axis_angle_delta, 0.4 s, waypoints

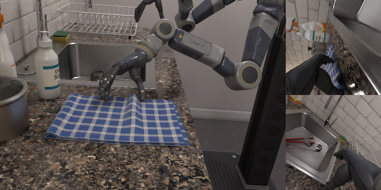R 498 -76 1049, 0 0 -100, 100 0 0, 96, tips 15 -12 123, 21 106 124, 4 106 125, -13 107 122, -28 104 102. L 572 487 926, -5 62 -78, -99 -14 -4, 95, tips 16 9 123, 20 -95 126, 4 -106 125, -12 -107 122, -28 -104 102. Camera 528 1230 1284, -1 -91 -42, -100 -1 7

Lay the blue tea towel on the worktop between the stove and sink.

right position: 0.0 0.0 0.0; rotation: 0.53 -0.84 0.06 0.1
left position: 0.1 -1.9 -0.4; rotation: -0.74 0.67 -0.03 0.6; gripper: 9.4; thumb: 0.4 0.0 0.0; index: 0.2 0.1 0.0; middle: 0.0 0.0 0.0; ring: 0.0 0.1 0.0; little: 0.0 0.0 0.0
